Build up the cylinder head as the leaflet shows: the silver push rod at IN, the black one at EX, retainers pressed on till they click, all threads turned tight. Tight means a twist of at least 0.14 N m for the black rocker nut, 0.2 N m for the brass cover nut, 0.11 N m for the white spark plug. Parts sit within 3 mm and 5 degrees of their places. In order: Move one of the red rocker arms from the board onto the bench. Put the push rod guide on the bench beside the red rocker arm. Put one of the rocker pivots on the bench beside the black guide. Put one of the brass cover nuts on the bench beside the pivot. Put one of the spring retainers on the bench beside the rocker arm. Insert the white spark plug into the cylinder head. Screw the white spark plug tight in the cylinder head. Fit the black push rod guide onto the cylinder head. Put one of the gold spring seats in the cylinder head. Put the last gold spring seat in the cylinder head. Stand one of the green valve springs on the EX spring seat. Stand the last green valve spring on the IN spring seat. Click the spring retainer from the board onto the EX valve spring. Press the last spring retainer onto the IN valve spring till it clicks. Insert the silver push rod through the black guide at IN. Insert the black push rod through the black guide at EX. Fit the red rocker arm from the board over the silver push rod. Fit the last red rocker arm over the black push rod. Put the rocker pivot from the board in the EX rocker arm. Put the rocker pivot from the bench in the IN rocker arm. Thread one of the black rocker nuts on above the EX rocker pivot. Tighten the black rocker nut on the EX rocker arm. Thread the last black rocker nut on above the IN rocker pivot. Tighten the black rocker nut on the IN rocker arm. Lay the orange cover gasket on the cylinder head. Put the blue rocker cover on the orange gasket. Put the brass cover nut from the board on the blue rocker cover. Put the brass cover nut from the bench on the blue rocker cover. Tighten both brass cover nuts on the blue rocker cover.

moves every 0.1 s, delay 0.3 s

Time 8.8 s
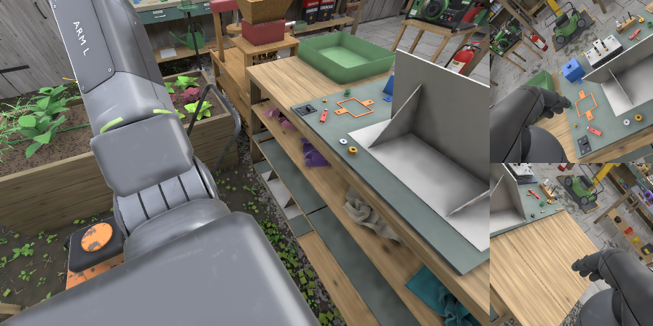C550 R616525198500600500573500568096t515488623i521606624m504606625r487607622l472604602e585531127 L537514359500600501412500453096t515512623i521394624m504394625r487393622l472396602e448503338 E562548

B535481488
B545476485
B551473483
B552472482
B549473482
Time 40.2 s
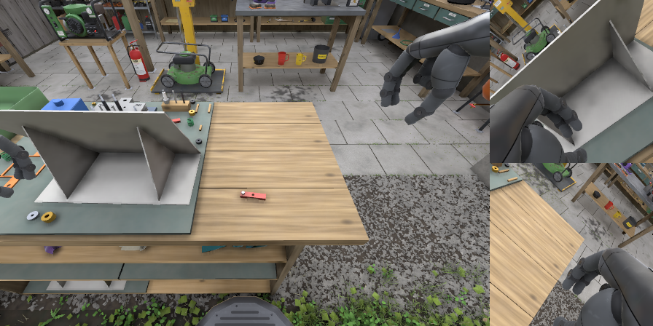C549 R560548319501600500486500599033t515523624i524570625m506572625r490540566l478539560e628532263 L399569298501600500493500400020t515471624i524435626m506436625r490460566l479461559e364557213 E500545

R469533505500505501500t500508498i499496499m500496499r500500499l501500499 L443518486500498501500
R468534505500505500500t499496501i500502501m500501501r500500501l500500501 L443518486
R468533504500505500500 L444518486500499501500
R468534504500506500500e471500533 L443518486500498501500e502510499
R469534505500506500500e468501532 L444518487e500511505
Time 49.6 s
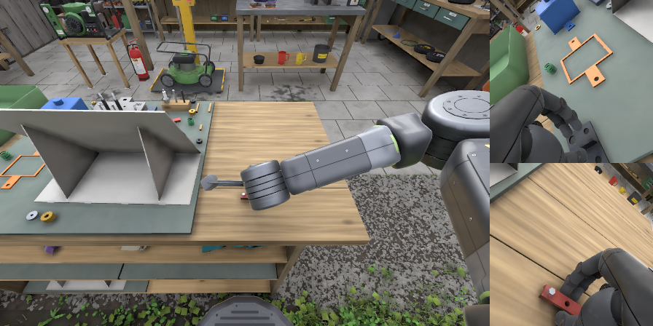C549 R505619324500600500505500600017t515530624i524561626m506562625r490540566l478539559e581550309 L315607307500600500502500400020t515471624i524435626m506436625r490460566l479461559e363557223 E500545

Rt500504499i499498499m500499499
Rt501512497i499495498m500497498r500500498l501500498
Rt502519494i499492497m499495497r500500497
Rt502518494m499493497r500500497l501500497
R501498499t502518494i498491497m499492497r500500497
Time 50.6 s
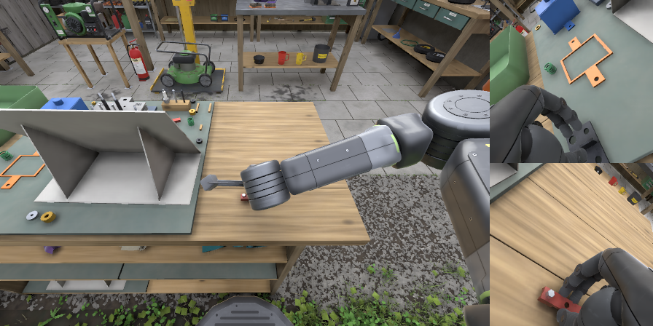C549 R505619324500600500505500600011t515533624i524558626m506559625r490540561l479539555e581550309 L315607307500600500502500400020t515471624i524435626m506436625r490460566l479461559e363557223 E500545

R501498500
R501495500
R501491500r500501499l500501498
R501483501e500487499
R501476505500499500500e502482498
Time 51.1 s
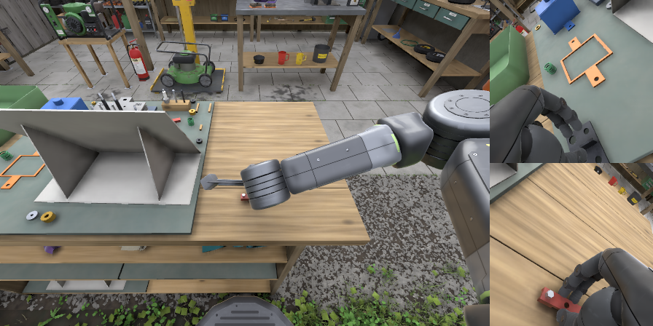C549 R505618324500600500505500600011t515532624i524558626m507559625r490541557l479540553e581549308 L315607307500600500502500400020t515471624i524435626m506436625r490460566l479461559e363557223 E500545

R501474517500497500500r499501499l500501500e505482496
R502480530500495500500
R504487546500494500500
R504496556500492501500
R504498560500491501500e501502500
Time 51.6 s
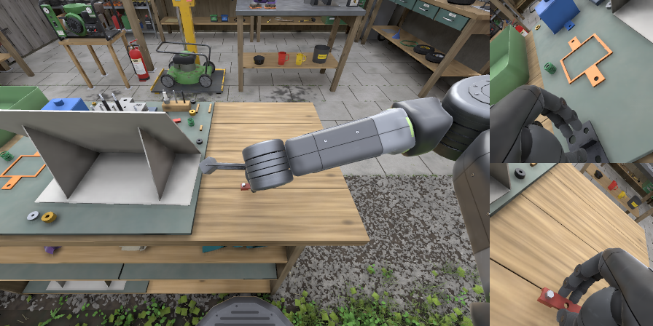C549 R505609329500600500502500600011t515532624i524558626m507559625r490542556l478542551e582544308 L315608307501600500502500400020t515471624i524435626m506436625r490460566l479461559e363557224 E500545

R504499562500491500500e496502502
R504499562501491500500e488504505
R504500560501492500500
R504502556501492501500
R503505551501493501500
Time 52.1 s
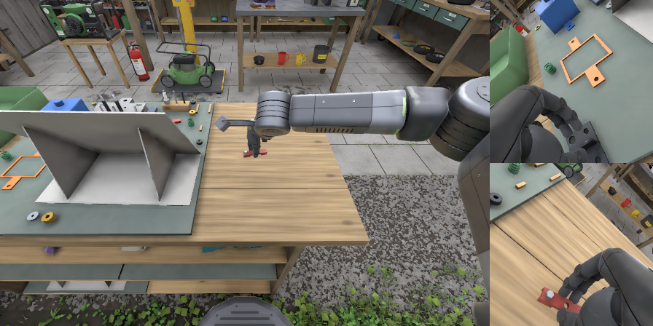C549 R507607363500600499485501599011t515532624i524558626m507559625r490542556l478542551e583544307 L315608307500600500502500400020t515471624i524435626m506436625r490460566l479461559e362557224 E500545

R502511537501494500500
R501516523501496500500
R501519510
R501518502
R501515499e496505501
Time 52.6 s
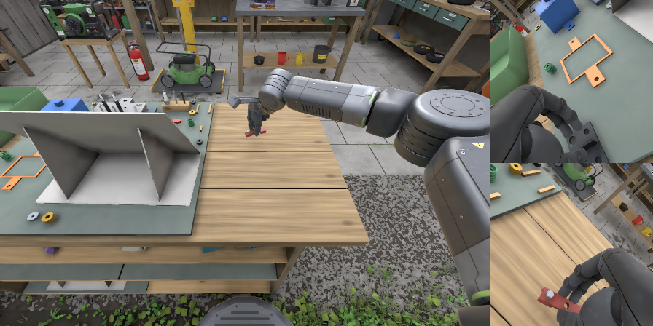C549 R508612386500600499474501597011t515532624i524558626m507559625r490542556l478542551e574552310 L315608307500600500502500400020t515471624i524435626m506436625r490460566l479461559e363557223 E500545

R501511499
R500506499
R501504499
R501501499
hold
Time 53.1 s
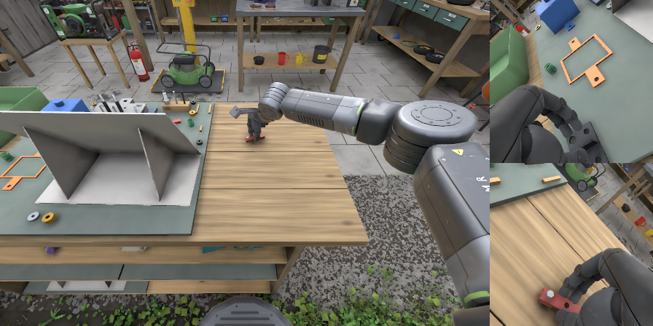C549 R508619387500600500474500597011t515532624i524558626m507559625r490542556l478542551e572555311 L315608307501600500502500400020t515471624i524435626m506436625r490460566l479461559e363557224 E500545

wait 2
Rt502513496i498492497m499494498r500501500
Rt501505499i499497499m500498499r500501500
Rt500499500i500501500m500501500r500499500
Rt500499500m500501500r500499500
Rt500499500i500502500m500502500
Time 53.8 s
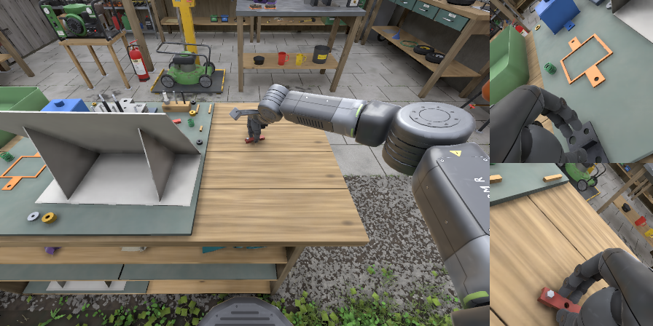C549 R508620387500600500474500597012t515532624i524558626m506559625r490543556l478542551e572556311 L315608307500600500502500400020t515471624i524435626m506436625r490460566l479461559e363557224 E500545

Rt500498500i500503500m500502500
Rt500495500i500507500m500505500r500500501l500499501
Ri500507500m500505500r500499504l500500503
Rt500499500l500499504
Rr500499507l501498506
L501499499
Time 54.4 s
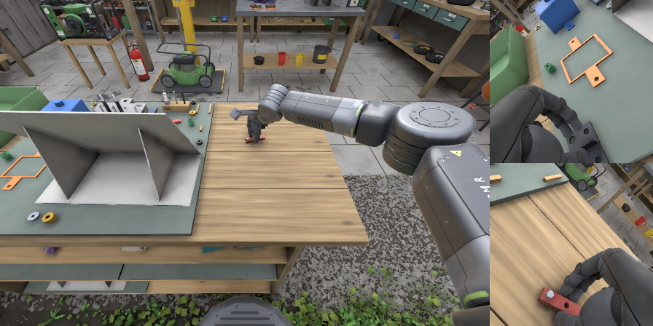C549 R508620387500600500474500597020t515528625i524562626m507563625r490542557l478542551e572556311 L315608307500600500502500400020t515471624i524435626m506436625r490460566l479461559e363557224 E500545

Ri499500500r500500504l500500502 L502503499
Rr500500502l500500501 L502508500
Rl501500501 L502512500500499501500
L502513500
L502510499500500500500
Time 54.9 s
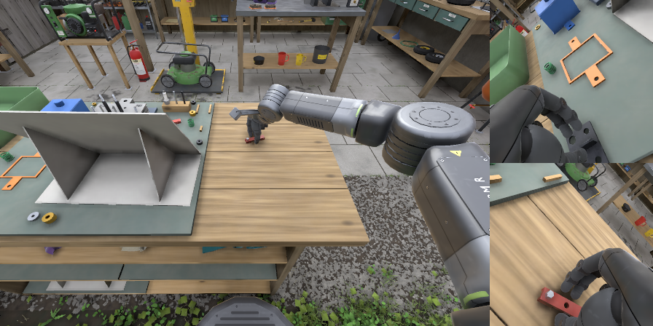C549 R508620387500600500474500597025t515527625i524567626m507566625r490541565l478540558e572556311 L315610307500600500502500400020t515471624i524435626m506436625r490460566l479461559e363557224 E500545

L501506499
Rl500499501
hold
hold
Lt500495500i500506500m500505500
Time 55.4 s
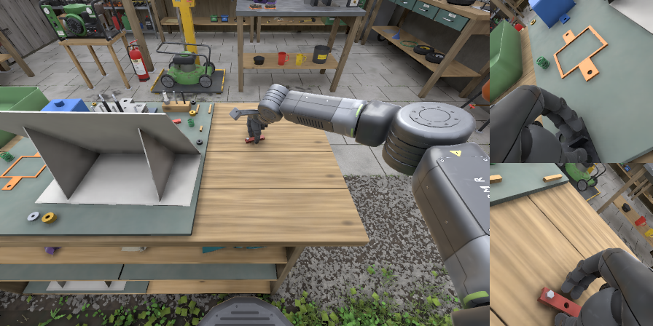C549 R508620387500600500474500597025t515527625i523567626m507566625r490540566l479540559e572556311 L315615307500600500503500400020t515471624i524435626m506436625r490460566l479461559e363557224 E500545

hold
Lt500495500i500507500m500505500
Lt500495500i500507500m500505500
Lt500495500i500507500m500505500
Lt500495500i500506499m500506500
Lt500495500i499503499m500506500
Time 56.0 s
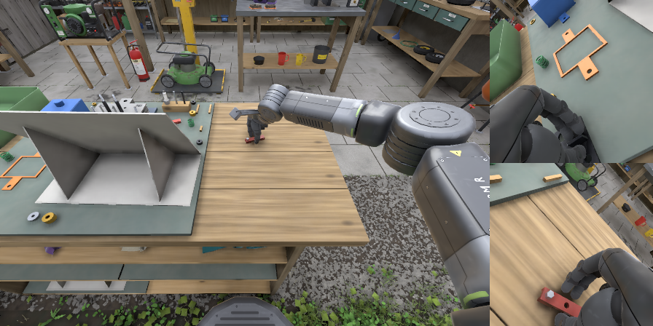C549 R508620387500600500474500597025t515527625i523567626m507566625r490540566l479539560e572556311 L315616307500600500503500400010t515466624i524441626m506441625r490460566l479461559e363557224 E500545

Lt501495498i499505498m500502498
L501499499t502486494i498508497m499505496r500499498l500500498
Lt503478490i497512495m499508494r500500497l501500497
Lt503477490m499509495r500500497
L502497499r500500497l501499497
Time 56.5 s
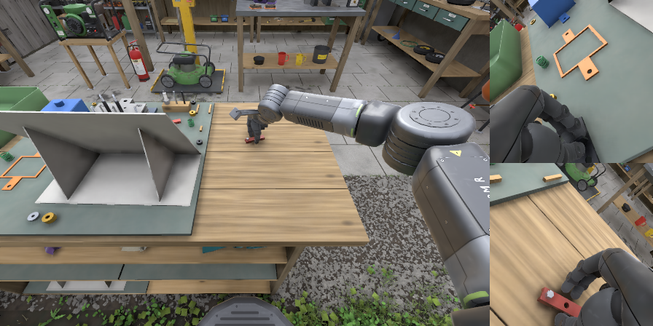C549 R508620387500600500474500597025t515527625i523567626m507566625r490540566l479539560e572556311 L315616307500600500503500400001t515462625i524447626m507446626r490460566l479461559e362557224 E500545

L502496499r500500497
Lt503479491r500500497l500500498
Lm499510495r500500497l500500498
hold
Li496512495r500499497l500499498
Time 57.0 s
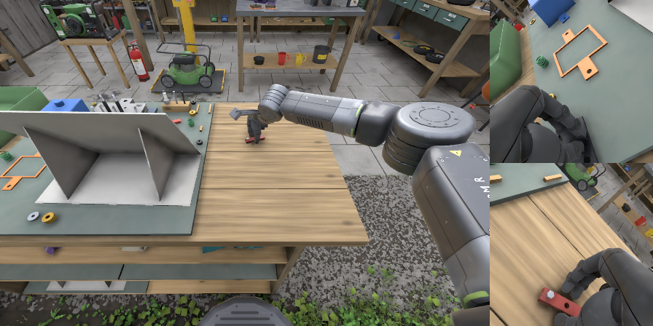C549 R508620387500600500474500597025t515527625i523567626m507566625r490540566l479539560e572556311 L316616307500600500503500400000t515461624i525448625m506446625r490460561l479460555e363557224 E500545

hold
hold
Lm500509495r499499499l500499499
hold
hold
R501495499 L501494499r500498499
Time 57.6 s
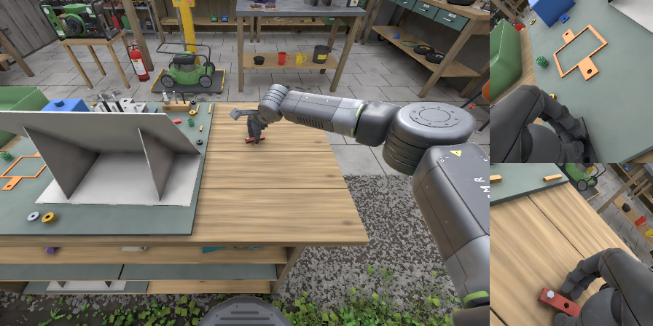C549 R508620387500600500474500597025t515527625i523567626m507566625r490540566l479539560e573556311 L315615307500600500503500400000t515461624i523448626m506447625r491459557l479459552e363557224 E500545

R501490499 L501489498
R501480499 L501479498
R502472498 L501469499
R508465494 L502459499
R515465486e520478494 L502455499
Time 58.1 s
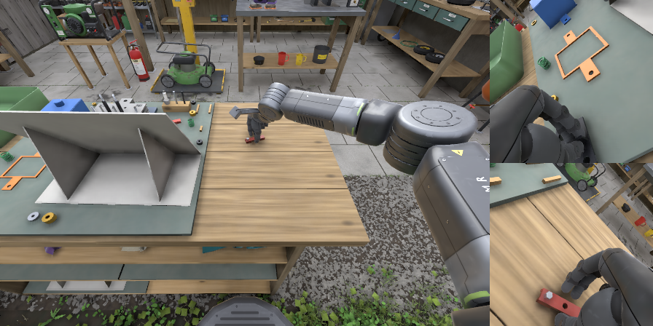C549 R508617386500600500474500597025t515527625i523567626m507566625r490540566l479539560e573554311 L315613307500600500503500400000t515461624i523448626m507446625r490457556l478458551e363557223 E500545

R526466477 L502452499
R535470468 L502452500
R542473462 L502452499
R544474460 L502453499
R544475459e547485468 L507457496
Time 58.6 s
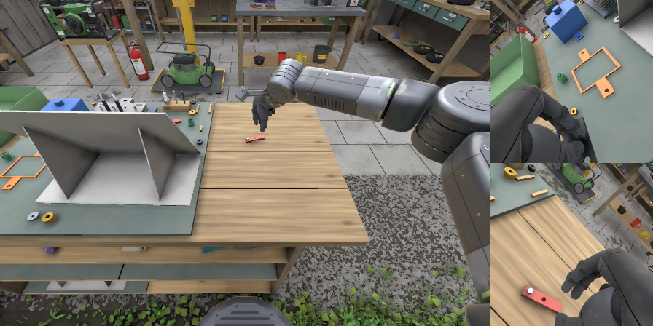C549 R516600380500600500474500597025t515527625i523567626m507566625r490540566l479539560e588544305 L316591307500600500503500400000t515461624i523448626m507446625r490457556l478458551e363555225 E500545

R543476459 L516462494
R544476459 L529470489500501500500e500507489
R545476459 L542477485500502500500e502513482
R545476459 L552482488500503500500e503514480
R544475460 L558485494500503500500e502510484
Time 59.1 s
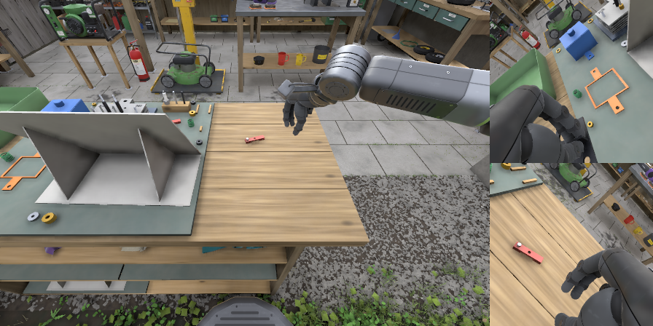C549 R535589361500600501474499597025t515527625i523567626m507566625r490540566l479539560e608539292 L318571306500600500503500400000t515461624i523448626m507446625r490457556l478458551e362553228 E500545

R544476461 L562487501499503500500e502507490
R545476461 L564488506499503499500
R545476461 L564487509500503499500
R544477461 L564488510500503499500
R540478465 L563488510500503499500
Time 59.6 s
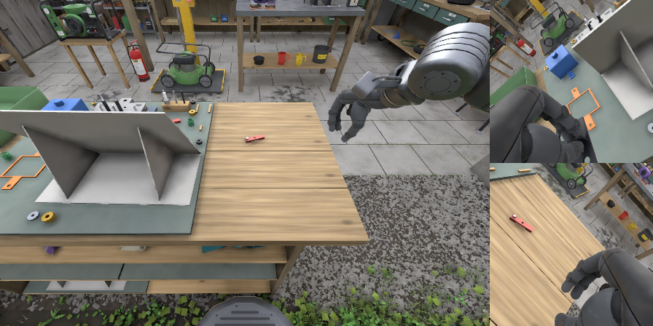C549 R560575338500600501474499597025t515527625i523567626m507566625r490540566l479539560e630539263 L348561302499600500498500400000t515461624i523448626m507446625r490457556l478458551e363559220 E500545

R534481470 L562487509500503499500i498511496
R524487480 L562488510499503499500
R514493490 L561488510500503500500
R506497497 L562488510500503500500
L561487510500503499500
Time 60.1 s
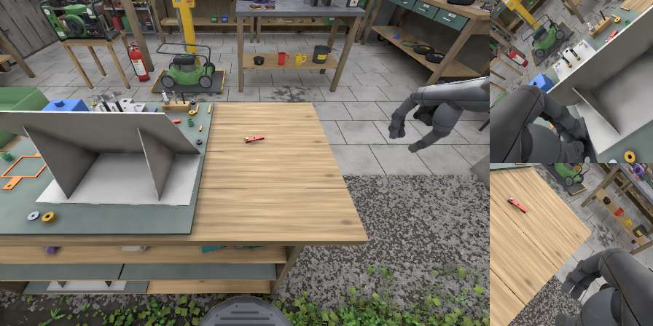C549 R580564320500600501474499597025t515527625i523567626m507566625r490540566l479539560e636547243 L380555307500600500493500400000t515461624i524448626m507446625r490457556l478458551e362555226 E500545

L562487510500503499500
L562487509500503499500e509472541
L562487509500503500500e512468541
L561487509500502500500
L561488509500502500500
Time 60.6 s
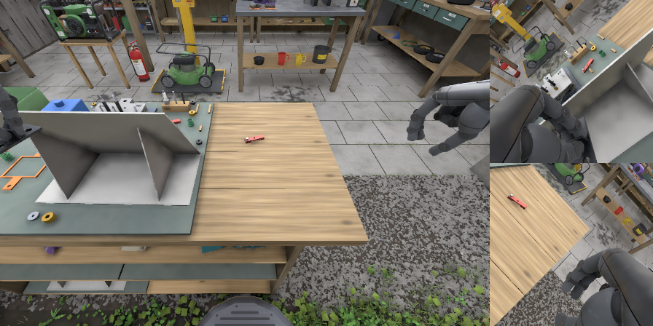C549 R582563318500600500474500597025t515527625i523567626m507566625r490540566l479539560e636547241 L413549311500600500488500401000t515461624i525448626m507446625r490457556l478458551e363543245 E500545

L562487509500503499500
L561487509500503499500e532467541
L560487508500503499500e537467538
L561487508e541468536
L561487508500503500500e545470534
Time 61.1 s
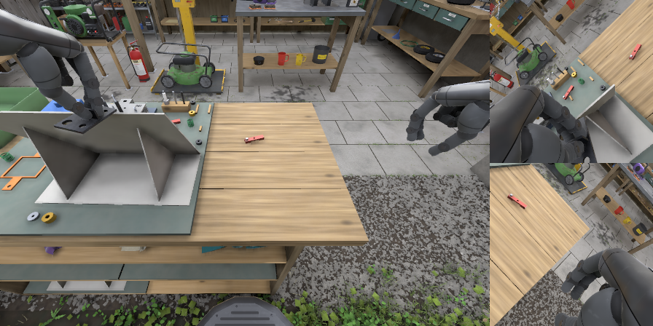C549 R582563318500600500474500597025t515527625i523567626m507566625r490540566l479539560e636547241 L446543316500600500483500401000t515461624i525448626m507446625r490457556l478458551e376526269 E500545

L560488508500503500500e548474530
L560487508500503499500e551476526
L559488508500502499500
L556490507501502499500
L548499506501503500500t504478491
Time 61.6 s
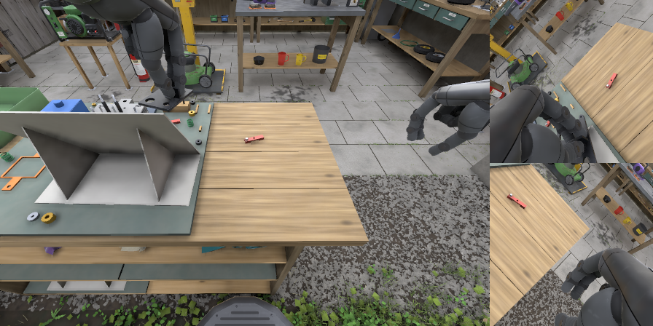C549 R582563318500600500474500597025t515527625i523567626m507566625r490540566l479539560e636547241 L478536320499600500479499402000t515461624i525448626m507446625r490457556l478458551e401510286 E500545

L534510504
L519525503
L507537501e502511509
L500543500e497513508
L498544500e496516509
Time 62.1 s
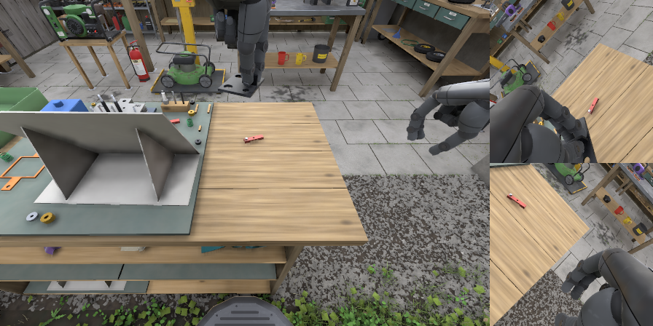C549 R582563318500600500474500597025t515527625i523567626m507566625r490540566l479539560e635547241 L502535323499600500475500403000t515461624i525448626m507446625r490457556l478458551e418506293 E500545

L499546499e497519511
L500546499e499519511
L499545499e500518510
L498545499e500520510
L498544500e502520510
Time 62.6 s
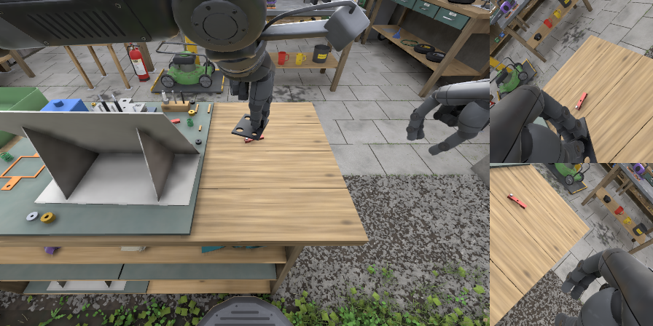C549 R582563318500600500474500597025t515527625i523567626m507566625r490540566l479539560e636547241 L505560324500600500475500403000t515461624i525448626m507446625r490457556l478458551e418516299 E500545

L499546500e503523511
L499545499e505522510
L499545499e505524510
L499544500e505526510
L499543499e506524508
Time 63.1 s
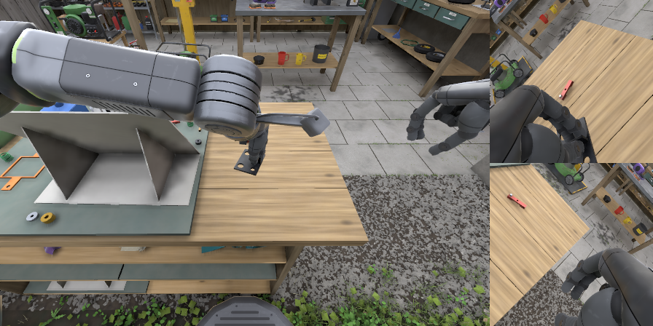C549 R582563318500600500474500597025t515527625i523567626m507566625r490540566l479539560e636547241 L504585324500600500475500403000t515461624i525448626m507446625r490457556l478458551e419527304 E500545

L499540499
L499534499
L499526499
L499520499
L499515499
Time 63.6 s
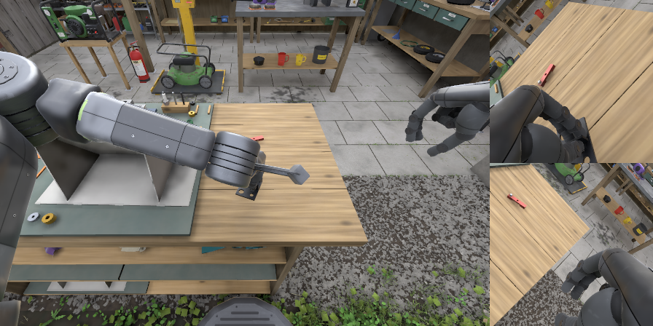C549 R582563318500600500474500597025t515527625i523567626m507566625r490540566l479539560e635547241 L504608324500600500475500403000t515461624i525448626m507446625r490457556l478458551e422540309 E500545

L499511500
L498506500t505478491i496511495
L499503500
hold
hold
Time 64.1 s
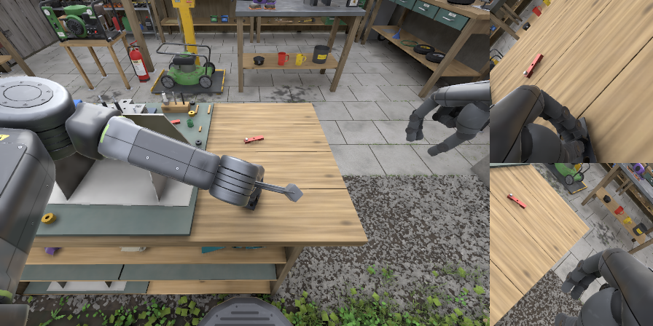C549 R582563318500600500474500597025t515527625i523567626m507566625r490540566l479539560e635547241 L504618324500600500475500403000t515461624i525448626m507446625r490457556l478458551e423546310 E500545

L499499499
hold
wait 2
L498499500
R497498499 L497500500e499497500
L497500500
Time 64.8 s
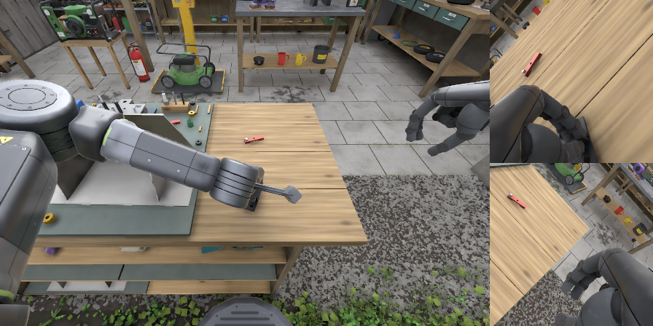C549 R582563318500600500474500597025t515527625i523567626m507566625r490540566l479539560e635547241 L504619324500600500475500403000t516461624i525448626m507446625r490457556l478458551e423547310 E500545

hold
hold
hold
L499500499t503484494i497508497m499507497
Lt501495498i499502499m500502499
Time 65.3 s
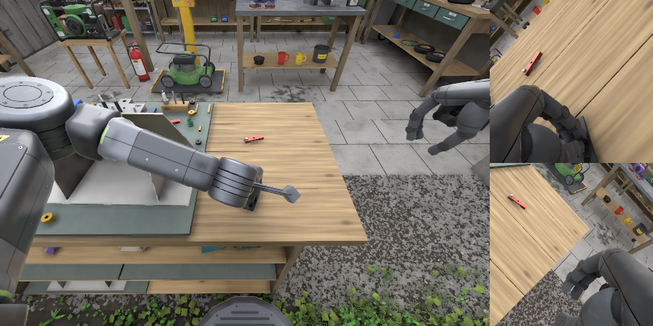C549 R582562318500600500474500597025t515527625i523567626m507566625r490540566l479539560e635547241 L504618324500600500475500403000t516461624i525448626m507446625r490457556l478458551e422545309 E500545

Lt500501500i500499500m500499500
Lt500501500i500499500m500499500
Lt500501500i500498500m500498500
Lt500502500i500498500m500497500
Lt500506500i500492500m500494500r500501502l500501501
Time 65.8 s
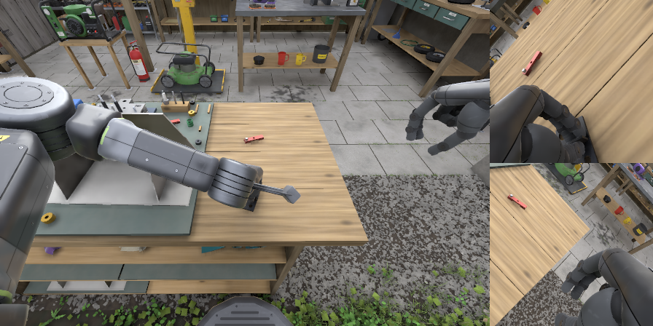C549 R582563318500600500474500597025t515527625i523567626m507566625r490540566l479539560e635547241 L504619324500600500475500403002t515463624i524446626m507445625r490457556l478458551e422546309 E500545

Lt500508500i500490500m500492500r500502504l501502503
Lt500506500m499494500r500503505l501503504
Lr500501506l500501505
hold
Lr500499503l500500503
L499497500r500500502
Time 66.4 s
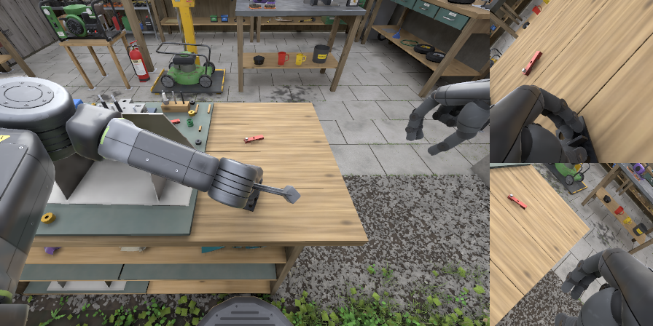C549 R582563318500600500474500597025t515527625i523567626m507566625r490540566l479539560e635547241 L504619324500600500475500403019t515471624i524436626m507436625r490459560l479461555e422546309 E500545

L499492500l501500502
L499486500r500501501
L499482499r500501501
R499499499 L499482499
L499489499
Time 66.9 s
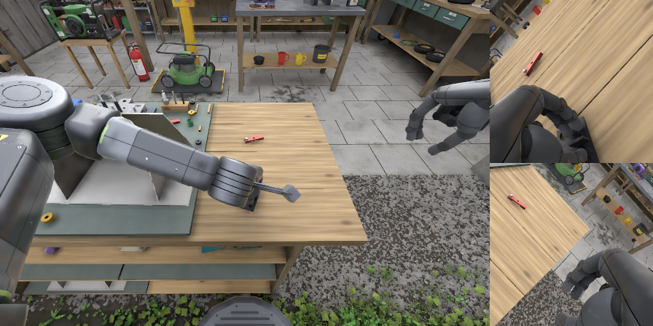C549 R582563318500600500474500597025t515527625i523567626m507566625r490540566l479539560e635547241 L504617324500600500475500403020t515471624i524435626m506436625r490459565l479461559e422545309 E500545

hold
hold
hold
L499499499t500501500i499498500m500501500
Lt499511502i498487502m499509494
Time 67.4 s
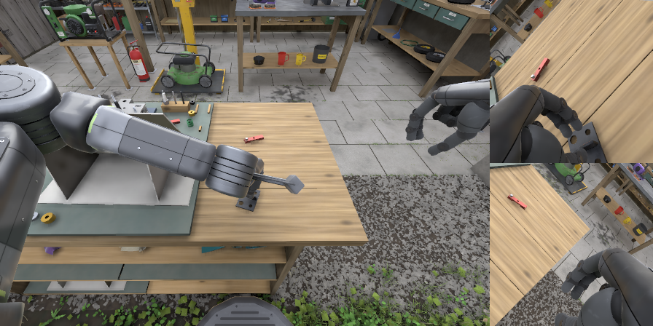C549 R582563318500600500474500597025t515527625i523567626m507566625r490540566l479539560e635547241 L504611324500600500475500403020t515471624i524435626m506436625r490460566l479461560e421541309 E500545

Lt499525502i497472502m499521474
Lt500535499i494466498m500520458
Lt501530497i494474496m501510463
Li494487496m501499478
Lm500499491
Lm500499496
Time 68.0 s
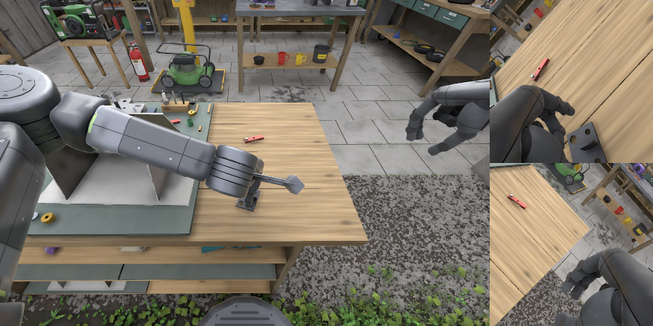C549 R582563318500600500474500597025t515527625i523567626m507566625r490540566l479539560e635547241 L504611324500600500475500403054t514500626i519404627m505458590r490460566l479461560e421541309 E500545

Lt500497501m500500498
L499496500t500490502i500506502
L499490500t500485501i500511502
L499480500t500488499i500512501e499484497
L499469499t500491495i500511497
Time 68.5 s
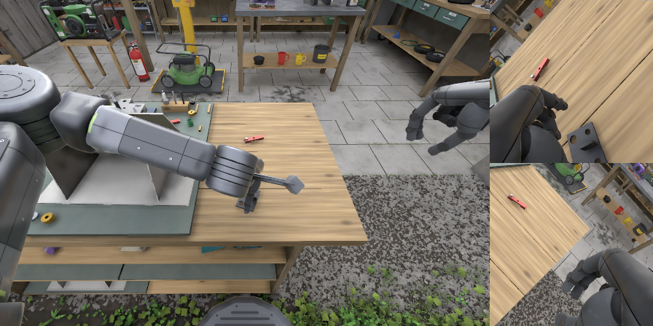C549 R582563318500600500474500597025t515527625i523567626m507566625r490540566l479539560e635547241 L504611324500600500475500403070t515510624i515395624m506456575r490460566l479461560e421541309 E500545

L500460499t500492489i500510491
L499456500t501489484i501512484
L499453500t501491487i501511486e494474491
L499453500t501489492i501510491e497474490
L499453499t500490497i501510497e497476490
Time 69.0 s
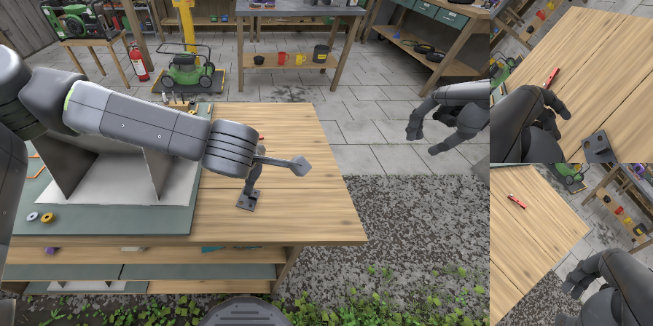C549 R582563318500600500474500597025t515527625i523567626m507566625r490540566l479539560e635547241 L504594324500600500475500403036t516488614i515418616m506456575r490460566l479461560e419531306 E500545

L499454500t500495499i501506499e498478490
L499454500i501505500e499477489
L499454500
L499454499t500499500i500502500
L499454499t501497500
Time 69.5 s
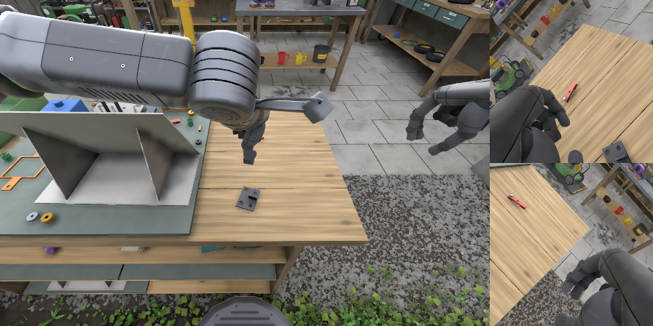C549 R582562318500600500474500597025t515527625i523567626m507566625r490540566l479539560e635547241 L504570324500600500475500403018t517477606i517431608m506456575r490460566l479461560e418518300 E500545

L498455500
L495457500t500498499i500504499m500500499l500500499
L485466500500498500500t500498500i500501500m500500499l500501500e492487488
L472476501500495500500t500497499i501504499l500500499e481492486
L457486502500493500500t500500501i500498500m500500501l500500501e470499485
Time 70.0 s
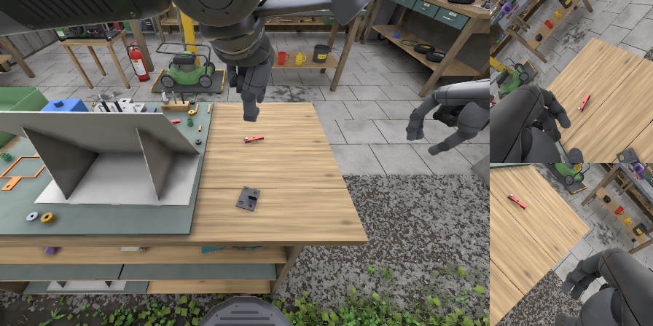C549 R582562318500600500474500597025t515527625i523567626m507566625r490540566l479539560e635547241 L503546324500600500475500403014t517474606i517433607m506456574r490460566l479461559e418509295 E500545

L446496502500492500500
L439502502500490500500
L437505502500490500500
L438504502500490500500e458516475
L438504503500490500500e461517473
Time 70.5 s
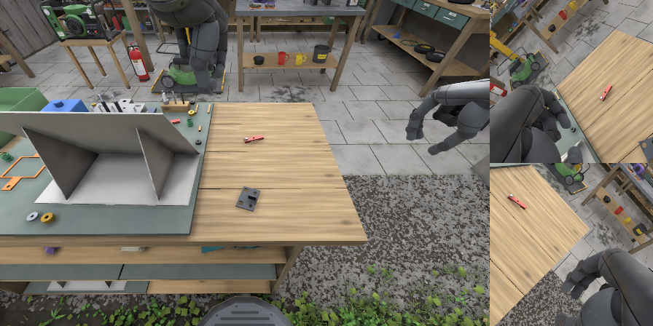C549 R582562318500600500474500597025t515527625i523567626m507566625r490540566l479539560e635547241 L480540325500600500488500401013t517473607i518433607m506457574r490460566l479461560e401511287 E500545

L438504502500489501500e463519472
L438504502500490501500e467521472
L437504502500490500500e470522470
L437504503500490500500e473522470
L438504503499490501500
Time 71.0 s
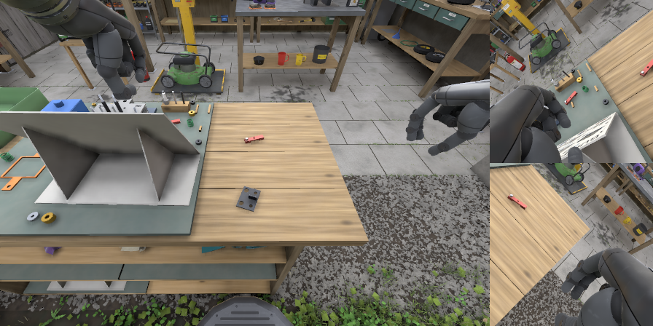C549 R582563318500600500474500597025t515527625i523567626m507566625r490540566l479539560e636547241 L448543326500600500506500400014t517473607i518433607m506457575r490460566l479461560e380521272 E500545

L438503503500490501500
L439504502500489500500
L438504502500489500500
L439504503500490501500
L438504503500490501500
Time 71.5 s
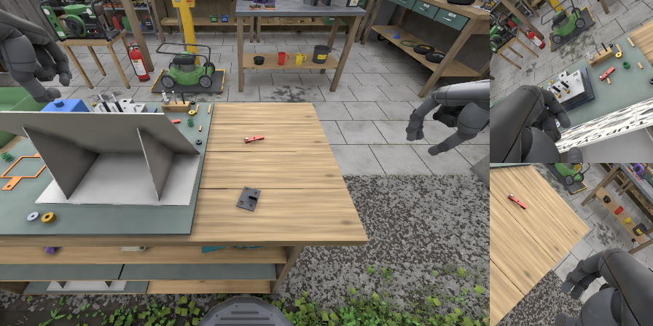C549 R582563318500600500474500597025t515527625i523567626m507566625r490540566l479539560e636547241 L415545327501600500525500403014t517473607i518433607m506457575r490460566l479461560e368533257 E500545

L439504503500490501500
L439503503500490500500
L440503503500490500500
L439504503500490501500
L439504503500490501500e499502491
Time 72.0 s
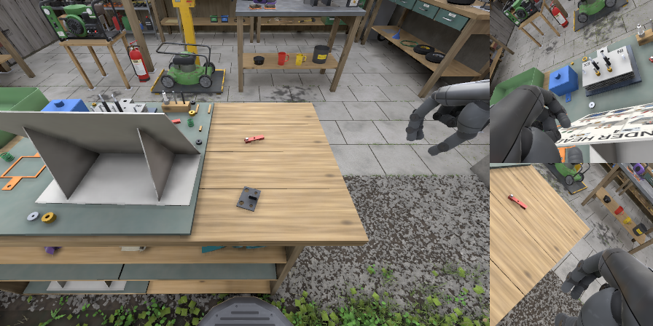C549 R582562318500600500474500597025t515527625i523567626m507566625r490540566l479539560e636547241 L383547329501600500542500409014t517473607i518433607m506457575r490460566l479461560e364542247 E500545

L439504503500489501500
L439503503501489501500
Rt500502500i500498500m500499500 L440504503501490501500
R497502501500501500500t500504499i500497499 L440503503501490501500
R492504501500502500500t501510497i500494498m500495498r500500498l500501498 L440503504500490501500
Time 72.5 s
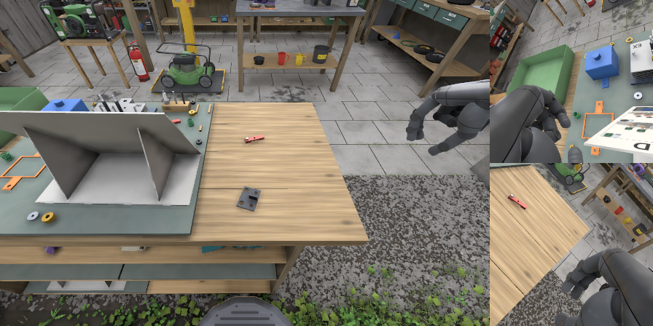C549 R582562318500600500474500597025t515527625i523567626m507566625r490540566l479539560e636547241 L353549330501600499557499418014t517473607i518433607m506457575r490460566l479461560e363543244 E500545

R482510502500503500500t500501500i500499500m500499500r500500501l500501500 L441503504500490501500
R470517503500506500500t500498501r500500501 L443505505500490501500
R460523504500508500500r500500501 L452511504501492501500
R453526504500509500500e488482537 L464518504501494501500e505495513
R448528504500510500500e482477547 L477528503501496501500
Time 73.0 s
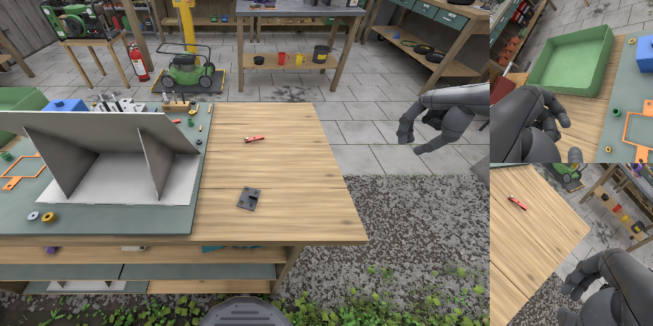C549 R576565318500600500478500597016t515532624i523563625m507564625r490540566l478539559e636546243 L320552330501600499571499430014t517473607i518433607m506457575r490460566l479461560e365541250 E500545

R448527504500510501500 L491536502
R449528503500510501500 L498543501500499501500
R448528503500511501500 L501544501
R449527504500511500500 L502543501
R449528504500511500500e443494559 L502544500
